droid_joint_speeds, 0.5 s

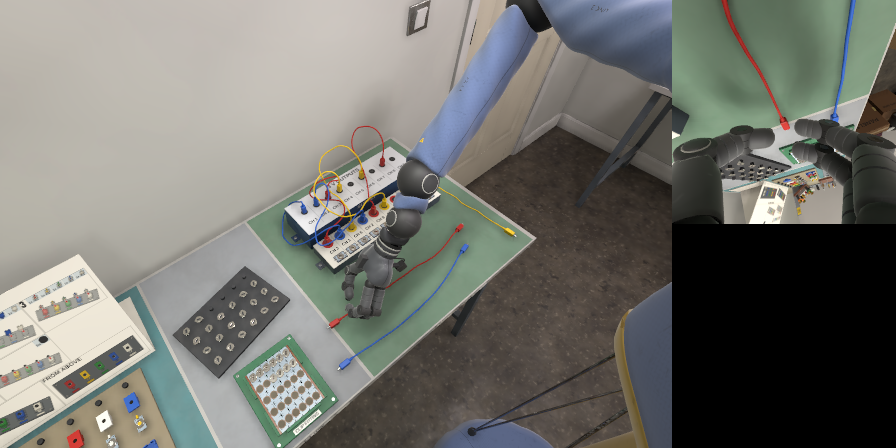R joints 68 71 -115 121 -15 -20 1, 575 -292 57, 38 42 -82, -47 86 22, 21, tips 0 -22 159, 15 21 160, -15 21 160. Torso joints 887. Base. Camera 494 119 921, 15 -60 -79, -98 -20 -4

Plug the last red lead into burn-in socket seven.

[-0.05, -0.08, 0.01, -0.08, 0.04, 0.00, 0.00, 0.86, 0.000, 0.000, 0.000, 0.000, 0.000, 0.000, 0.000, 0.000, 0.000, 0.000, 0.000, 0.000, 0.000]
